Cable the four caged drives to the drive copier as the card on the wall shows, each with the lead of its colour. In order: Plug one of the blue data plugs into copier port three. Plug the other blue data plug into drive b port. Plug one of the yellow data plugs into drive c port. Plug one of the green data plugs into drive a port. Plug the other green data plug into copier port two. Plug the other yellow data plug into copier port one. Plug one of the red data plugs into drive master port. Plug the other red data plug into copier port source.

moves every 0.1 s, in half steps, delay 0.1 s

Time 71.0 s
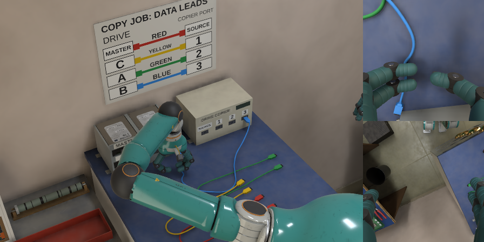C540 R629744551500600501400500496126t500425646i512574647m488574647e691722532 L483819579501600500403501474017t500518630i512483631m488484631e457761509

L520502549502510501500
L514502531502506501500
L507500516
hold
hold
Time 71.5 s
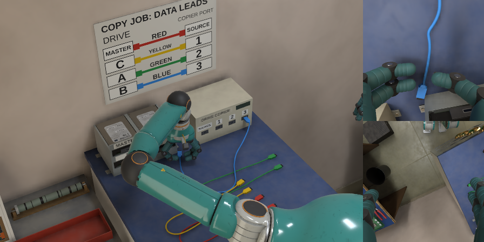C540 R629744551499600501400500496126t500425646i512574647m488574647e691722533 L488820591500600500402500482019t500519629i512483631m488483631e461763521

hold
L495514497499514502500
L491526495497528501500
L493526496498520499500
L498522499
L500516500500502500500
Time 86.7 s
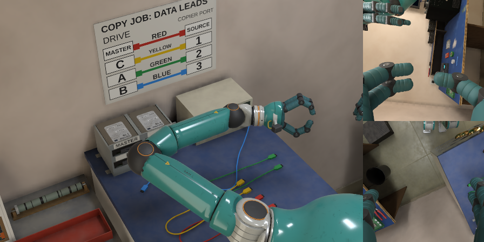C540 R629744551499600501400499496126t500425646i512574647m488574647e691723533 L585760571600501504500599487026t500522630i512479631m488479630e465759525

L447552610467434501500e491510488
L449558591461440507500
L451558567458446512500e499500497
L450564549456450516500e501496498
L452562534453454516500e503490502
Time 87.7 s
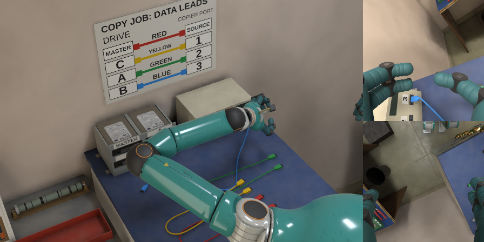C540 R629744551500600501400500496126t500425646i512574647m488574647e691723533 L559787605554550568530564429026t500522630i512479631m488479630e465759525

L481514461449468507500
L482510452451474508500e518486517
L484506444452476511500e517490519
L484504437455478513500
L483498434459482515500
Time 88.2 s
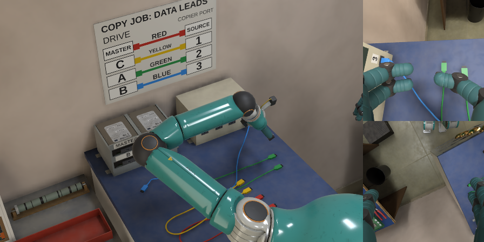C540 R629744551500600501400500496126t500425646i512574647m488574647e691723533 L554791594533581549550529418026t500522630i512479631m488479630e469754530

L482492436463486515500
L484488437466488515500
L483486439469490517500e515490514
L482486443472492516500
L483486450475494515500
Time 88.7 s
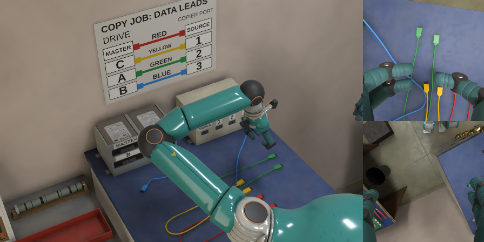C540 R629744551499600501400500496126t500425646i512574647m488574647e691722533 L549789575516596522558509419026t500522630i512479631m488479630e473750532

L484484456479496516500
L486484461483498513500
L487486467485498510500
L489488475488498509500e508498507
L492490482491498507500e505504508
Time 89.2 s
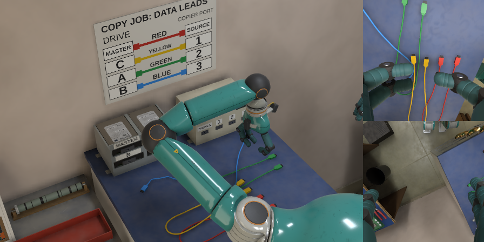C540 R629744551499600501400499496126t500425646i512574647m488574647e691722532 L545785563504600504561501420026t500522630i512479631m488479630e476747533

L495494488495500504500e502502504
Le502498501
L498500499499500502500
hold
hold
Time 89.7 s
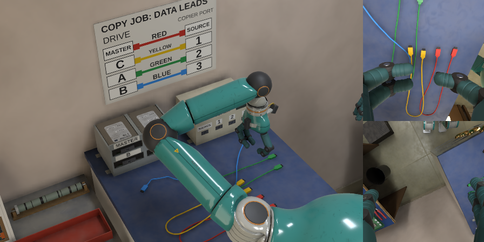C540 R629744551499600501400499496126t500425646i512574647m488574647e691722532 L543784560500600500561500421026t500522630i512479631m488479630e476747534

hold
L488500500500498500500
L474502501500496500500
L450510503500494500500
L429520502500492500500
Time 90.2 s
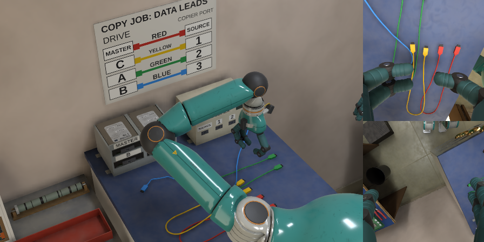C540 R629744551499600501400499496126t500425646i512574647m488574647e691722532 L539784560500600500563500422026t500522630i512479631m488479630e475748533

L406532502500488500500
L390538505500484500500
L381540504500484500500
L379542505500484500500
L379542505501484503500
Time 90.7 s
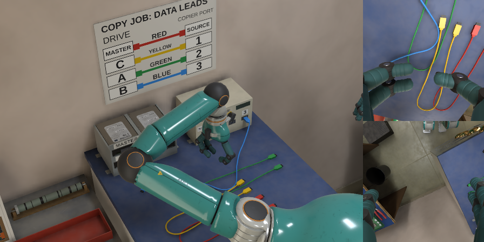C540 R629744551499600501400499496126t500425646i512574647m488574647e691722532 L512794561501600500572499431026t500522630i512479631m488479630e461753514

L380542503501484503500
L377544504500484500500
L380542503500484500500
L381542504501484503500
L389540504501484503500
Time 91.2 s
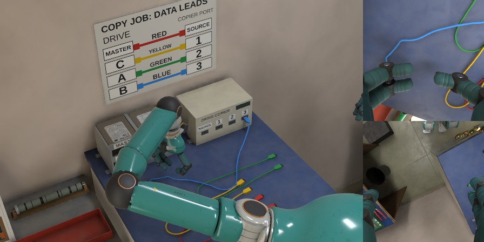C540 R629744551499600501400499496126t500425646i512574647m488574647e691722532 L479805562501600500582499442026t500522630i512479631m488479630e455755493

L405538504502486501500
L425536502502490501500
L455534501499494502500
L481530500
L497518501
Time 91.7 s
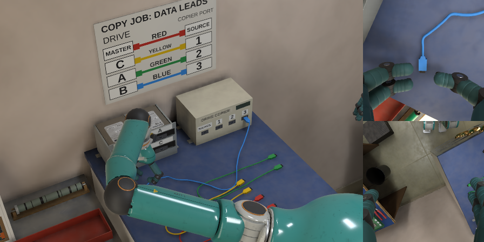C540 R629744551499600501400499496126t500425646i512574647m488574647e691722532 L459815563500600499587499451026t500522630i512479631m488479630e455755489

L502506501502500501500
hold
hold
L499508497t500499500
L499514497t500497499i500502499m500502499
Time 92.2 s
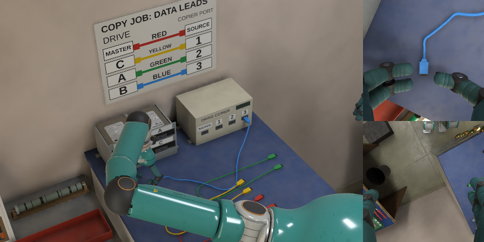C540 R629744551499600501400499496126t500425646i512574647m488574647e691722532 L459817563500600500587500451026t500522630i512479631m488479630e454755489

L498520499t500498500i500502500m500502500
L498524499t500498499
L498526499t500497498i500503499m500502499
L500524500t500501500i500500501m500500501
L500520500t500501501
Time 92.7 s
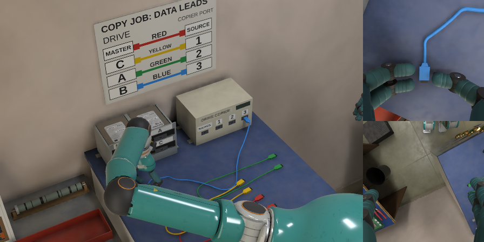C540 R629744551499600501400499496126t500425646i512574647m488574647e691722532 L459822563500600500587500451021t500519629i512481630m488481630e454755489

L501516498i500499501m500500501
hold
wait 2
L502502501
L502498501
hold
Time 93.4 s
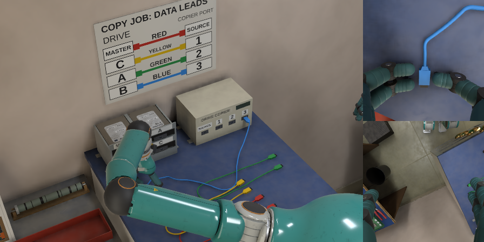C540 R629744551499600501400499496126t500425646i512574647m488574647e691722532 L459825563500600500587501451021t500520629i512481630m488481631e454756489

L502500501
L503502499
L503506499
L500506500
hold
Lm500499500
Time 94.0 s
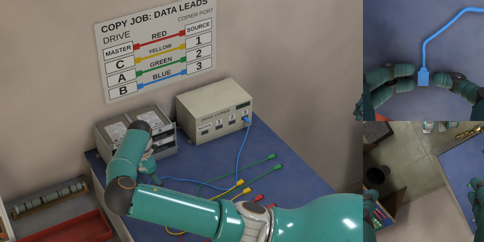C540 R629744551499600501400499496126t500425646i512574647m488574647e691722532 L459825563500600500587500451022t500520629i512481630m488481631e454756489

hold
Lt500496500i500504500m500504500
L500504500t500495500i500505500m500505500
hold
L500502500t500497500i500505500m500505500
Lt500497500i500504500m500505500
Li500504500
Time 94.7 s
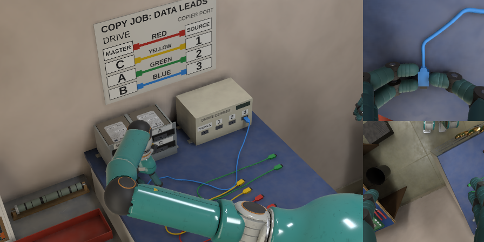C540 R629744551499600501400499496126t500425646i512574647m488574647e691722532 L459825563500600500587500451012t500515629i512486630m488487630e454756489

Lt500500499i500501499m500501499
L500502500t500495496i500505497m500505497
Lt500490493i500508495m500509495
Li500508496
Lt500489495i500509496
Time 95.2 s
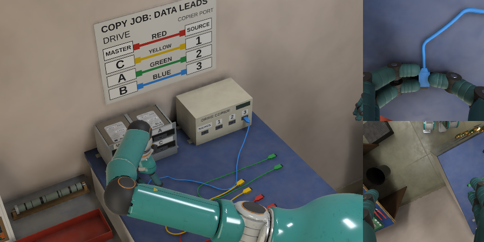C540 R629744551499600501400499496126t500425646i512574647m488574647e691722532 L459825563500600500587500451009t500514628i512488630m488489630e454756489

Lm500509496
Lt500489494i500510496
L500500500t500488492i500511494m500511494
L500496500
L500490500t500487492i500512494
L500484500
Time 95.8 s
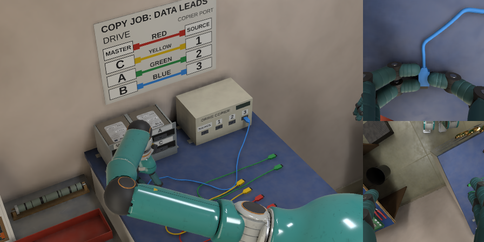C540 R629744551499600501400499496126t500425646i512574647m488574647e691722532 L459824563500600500587500451009t500514629i512488630m488489630e454756489

L500480500
L498474499500504500500
L497470498498514499500
L497476498498530499500
L497486501498548499500
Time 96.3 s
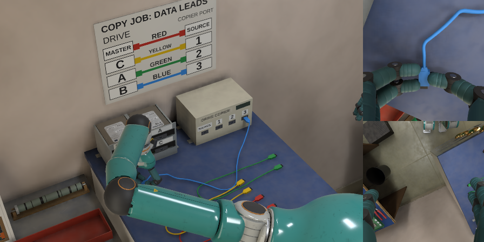C540 R629744551499600501400499496126t500425646i512574647m488574647e691722532 L459818562500600500585500447008t500514629i512488631m488489630e454755488

L497492501497560501500
L500494500499570502500
L500494500499574502500
L498494499497574501500
L498494499497574501500
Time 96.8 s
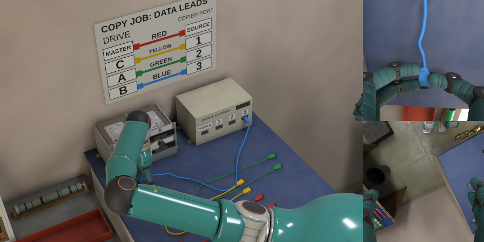C540 R629744551499600501400499496126t500425646i512574647m488574647e691722532 L458816562498600499543500410008t500514629i512488631m488489630e455755489

L500496500499574502500
L501498498499574502500
L498496499499574502500
L497496501500574500500
L499498502502576501500
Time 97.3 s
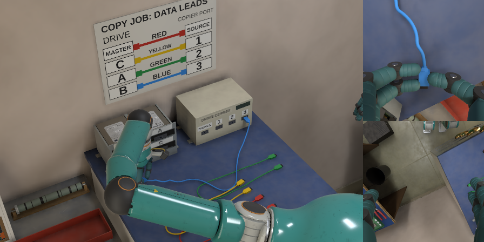C540 R629744551499600501400499496126t500425646i512574647m488574647e691722532 L458815562496600500476499403008t500514629i512488631m488489630e455755488

L499498502501574503500
L496498502501574503500
L495498504502572501500
L493500508500566500500
L487506522500548500500
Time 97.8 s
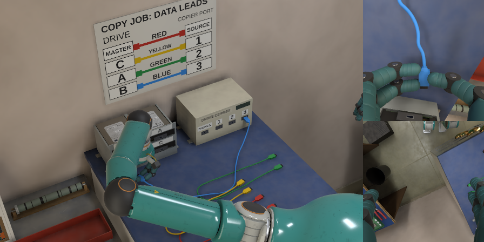C540 R629744551499600501400499496126t500425646i512574647m488574647e691722532 L457814563495600504420499441008t500514629i512488631m488489630e455754486

L481510535502530501500
L480508537
L484504530500504500500i500512492
L493500517
hold
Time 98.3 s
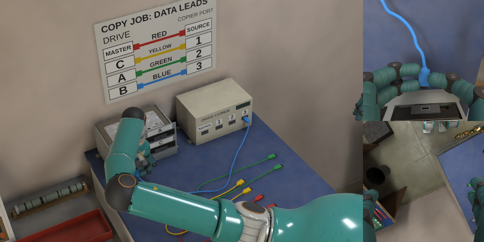C540 R629744551499600501400500496126t500425646i512574647m488574647e691722532 L453815571496600506407499463008t500514629i512488631m488489630e454756493

hold
hold
L493502512
L485502526
L483502532
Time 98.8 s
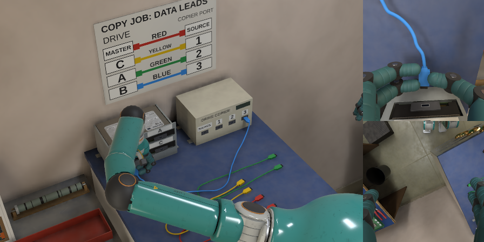C540 R629744551499600501400499496126t500425646i512574647m488574647e691722532 L452815572496600506407499463008t500514629i512488630m488489630e454757494

L484502530
L489502523
L492500514501500503500
L493500508
L495500509e503496506
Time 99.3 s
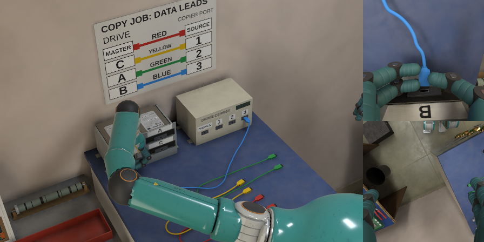C540 R629744551499600501400500496126t500425646i512574647m488574647e691722532 L449816579496600506407499463008t500514629i512488630m488489630e455760501

L494500510503506502500
L491500516507510504500
L488502516509512505500
L488502521509512505500i500512494m500512494
L489502519507506504500
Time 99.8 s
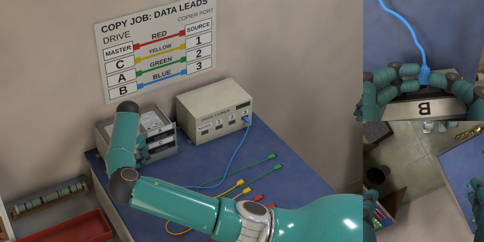C540 R629744550499600501400499496126t500425646i512574647m488574647e691722532 L448816580494600508406497467008t500514629i512488630m488488630e455759501

L491502516503502502500
hold
hold
L496502507
L501502498
